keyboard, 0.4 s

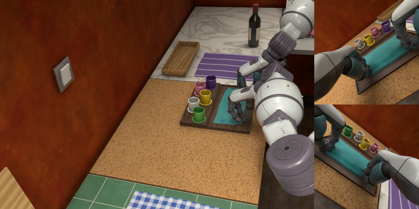R 311 884 1293, -3 100 0, -98 -3 22, 0, tips 21 45 155, 34 61 154, 8 61 154. L 244 885 1118, -3 100 2, 91 4 -41, 0, tips 20 -45 155, 33 -59 154, 9 -60 154. Camera 916, -6 58 82, 99 10 0

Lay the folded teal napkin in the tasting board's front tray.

R> a3 f5 w1 z27 thumb -1 -34 5 index 2 27 2 middle 1 29 3 L> a2 f5 w1 z27 thumb -1 35 5 index 2 -29 2 middle 1 -26 3
